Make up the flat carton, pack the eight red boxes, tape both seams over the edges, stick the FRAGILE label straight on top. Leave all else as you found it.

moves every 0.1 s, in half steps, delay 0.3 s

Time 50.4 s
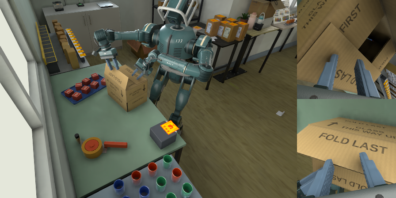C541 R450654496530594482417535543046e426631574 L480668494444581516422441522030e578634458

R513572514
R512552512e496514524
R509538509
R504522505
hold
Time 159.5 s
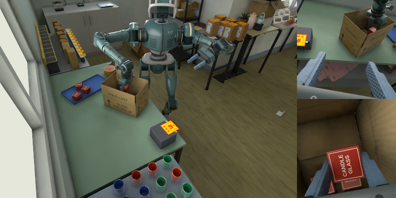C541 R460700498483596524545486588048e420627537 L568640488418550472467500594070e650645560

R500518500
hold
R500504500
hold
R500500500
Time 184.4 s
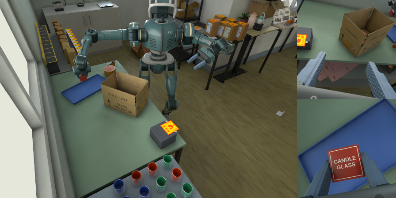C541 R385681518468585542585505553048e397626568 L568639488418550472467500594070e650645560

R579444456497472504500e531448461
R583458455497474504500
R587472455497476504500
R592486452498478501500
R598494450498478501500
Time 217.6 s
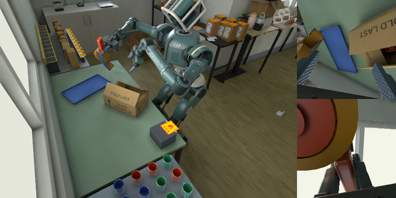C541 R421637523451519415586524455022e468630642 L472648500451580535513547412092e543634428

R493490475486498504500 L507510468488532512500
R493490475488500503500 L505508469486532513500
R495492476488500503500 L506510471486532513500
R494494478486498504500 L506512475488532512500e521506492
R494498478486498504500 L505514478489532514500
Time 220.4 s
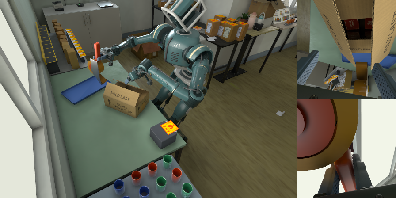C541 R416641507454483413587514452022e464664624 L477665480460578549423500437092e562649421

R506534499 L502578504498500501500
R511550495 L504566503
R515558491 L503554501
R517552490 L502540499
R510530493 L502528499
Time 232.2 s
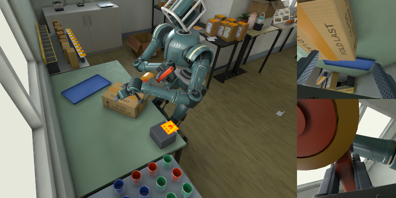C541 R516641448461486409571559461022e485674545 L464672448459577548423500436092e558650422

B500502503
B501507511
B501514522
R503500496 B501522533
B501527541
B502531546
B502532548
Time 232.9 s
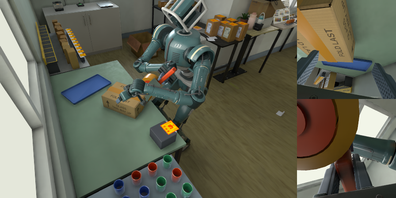C541 R522641442466486407573559464022e488674535 L471672440457578546426500432092e568650417

B501532548
B501529545
B501525539
B501519530
B501512518
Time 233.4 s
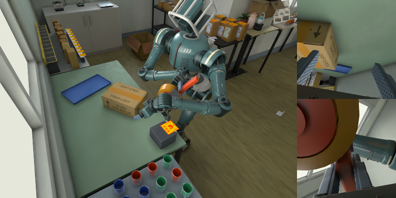C541 R548641422481486403577559476022e498674511 L497672412450577539438500422092e594650406

B501505508
B502504507
B504510517
B506518530
B509526540
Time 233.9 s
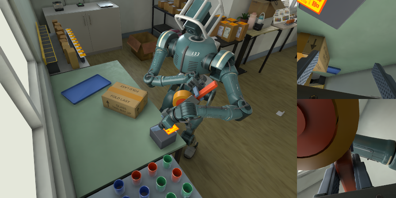C541 R564641413490486401579559484022e506674496 L515672398446577534446500416092e612650401

B510530547
B511532550
B511532550
B510530547
B508525539
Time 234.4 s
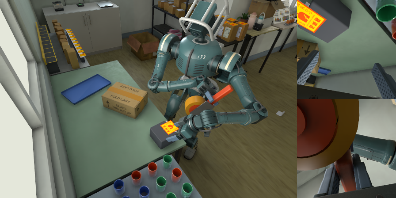C541 R583641402502486401581559494022e515674477 L535672381443577527456500410092e632650395

B506519530
B504511518
B502504508
B505505511
B510512524
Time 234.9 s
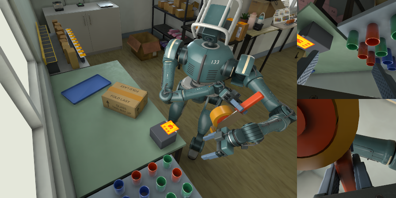C541 R611641389518486403581559507022e532674453 L568672361439577518472500404092e660650391

B516522540
B521528551
B523531557
B523531557
B521529552
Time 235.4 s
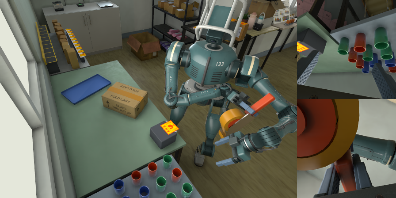C541 R627641383528486405580559515022e543674435 L586672350438578511481499402092e679650390

B517523542
B511516529
B505507514
hold
hold
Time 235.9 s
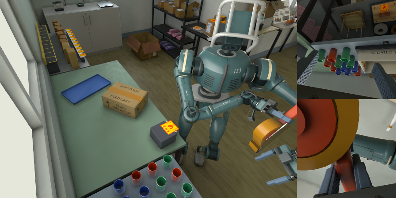C541 R656641374545486412576559529022e562674414 L623672335436577500499500400092e703650390

hold
hold
hold
hold
R456490501510494507500 L500496500
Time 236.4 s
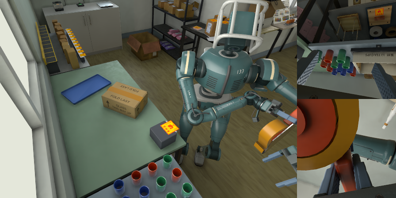C541 R660641374547486413575559531022e565674411 L627672334437577499502500400092e706650391

R414482501519486513500e409486485 L500494500
R394478501520484515500e387472485 L498492501
R395478503520484515500e386466492 L500492500
R395482503521484517500e382462502 L502492499
R393488504521484517500e381456514 L500492500
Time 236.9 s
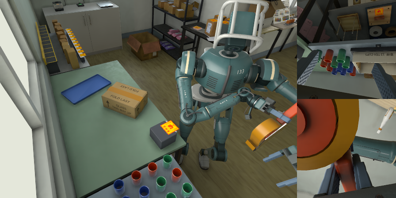C541 R648639374553497415569559541022e556673410 L627671334437577499502500400092e707649391

R392492504521484517500e371452527 L500492500
R392496504521484517500 L501492502
R392498504519484517500 L500492500
R392502504520484519500 L500492500
R389508503520484519500 L500492500
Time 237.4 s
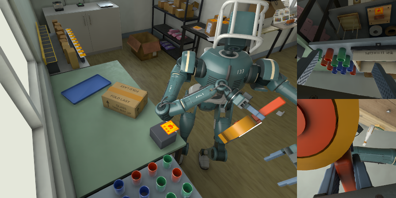C541 R619636375564522426553557563022e523663411 L627669334437577499502500400092e706648390

R389510503519486517500 L502492499
R391514503517486518500 L502492499
R392518504518486520500 L500492500
R392524506518488520500 L500492500
R392528506516490519500 L500492500
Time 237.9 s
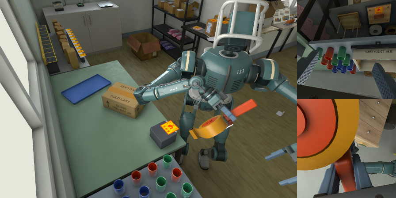C541 R590638376568545443534550580022e495652430 L627667334437577499502500400092e706648390

R390532505516490519500 L503492501
R392534506516490521500 L500492500
R394536505516492521500 L500492500
R394538505514494520500 L500492500
R393542508514494520500 L502492499
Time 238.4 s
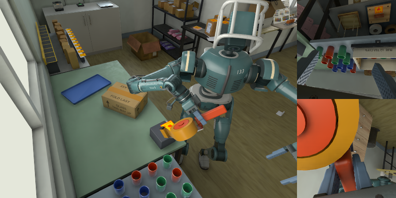C541 R560645377564564459517540590022e483649447 L628665334437577499502500400092e706647390

R396542509514494520500 L502492499
R398544508513496518500 L501492502502498499500
R395546507511498519500 L501492502
R396548509511498519500 L500492500
R399546510511500519500 L502492499
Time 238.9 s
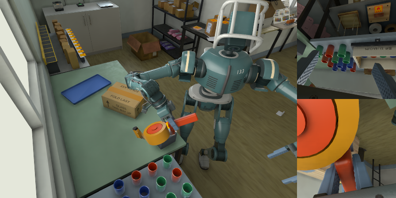C541 R531656378555579473505530595022e480647456 L628663334437577499502500400092e706646389

R399548510511500519500 L502492499
R399546512511502519500e498496505 L502492499
R399548512511502519500e498494505 L500492500
R399548512510502517500e499496498 L501492502
R400548514510504517500e500498496 L501492502
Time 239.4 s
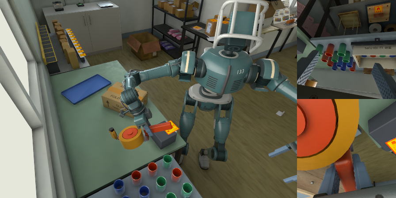C541 R503670380543589482500520598022e479647460 L628660334437578499503500400092e705645389

R400550514510504517500 L502492499
R403548515508504518500 L502492499
R401550515510504517500 L502492499
R401548515509506515500 L500492500
R406550516509506515500 L500494500
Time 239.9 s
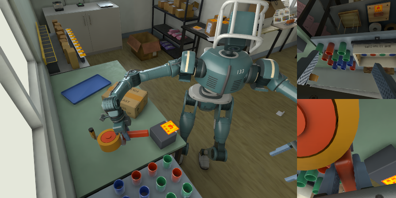C541 R473685384528596492501509600022e479647459 L628658334437578499503500400092e705644389

R420558513509504514500 L502494499
R443564509506504513500 L502492499
R469542504
R491514500
R499498498
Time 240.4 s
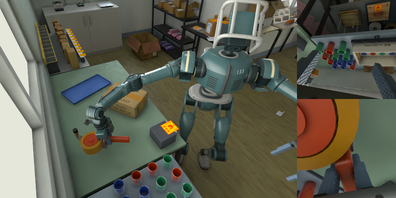C541 R450701388519598499504500600022e482649451 L628656333437578499503500400092e705643388

hold
R498500501
R496526515
R494554529
R494560525501500502500
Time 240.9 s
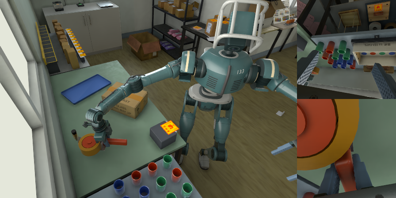C541 R449703388517599499505500600022e482650451 L628656333437578499503500400092e704643388

R499548507
R499532498
R499520498
R498508501
hold
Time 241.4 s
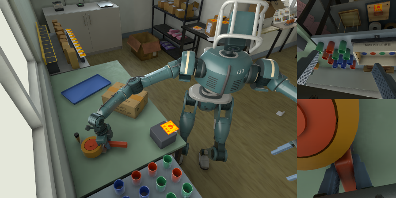C541 R448717392517598499505500600022e482655453 L628656333437578499503500400092e704643388

hold
R500502500500500500528
hold
hold
hold
hold
